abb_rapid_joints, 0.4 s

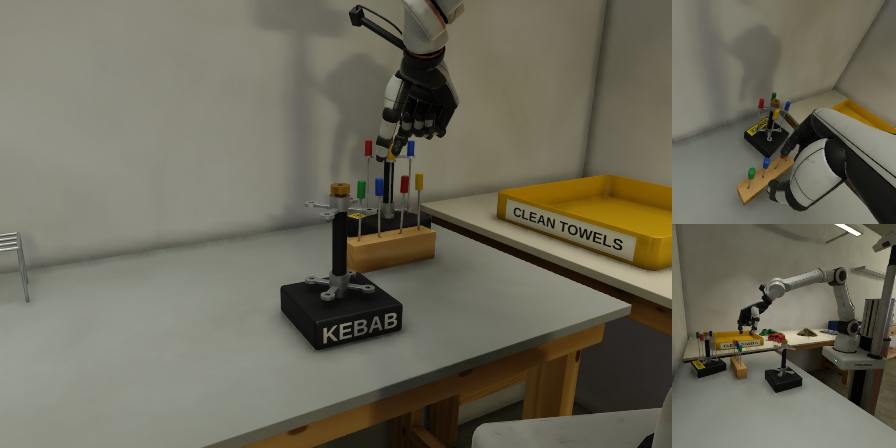R joints -12 19 90 -37 42 60, 766 129 248, 17 28 -95, 81 -58 -2, 30, tips 22 31 177, 22 101 178, 9 62 105, -14 57 94, -30 56 85. Torso joints 483. Camera -236 371 417, 95 -13 -30, -14 -99 1
MoveAbsJ [-12.4,19.3,90.4,-37.0,41.7,60.4], vmax, fine, tool0;
g_MoveTo 29.8;
Set_thumb [21.5,30.6,176.5];
Set_index [22.0,101.3,178.2];
Set_middle [8.7,62.1,105.3];
Set_ring [-14.1,57.1,93.9];
Set_little [-30.0,55.7,84.8];
Set_torso [483.2];

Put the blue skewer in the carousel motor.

MoveAbsJ [-8.7,22.6,90.2,-28.3,30.6,53.7], vmax, fine, tool0;
g_MoveTo 25.6;
Set_thumb [21.5,33.4,176.1];
Set_index [21.5,96.6,177.7];
Set_middle [8.8,62.1,106.0];
Set_ring [-14.1,57.1,93.8];
Set_little [-30.0,54.7,84.7];
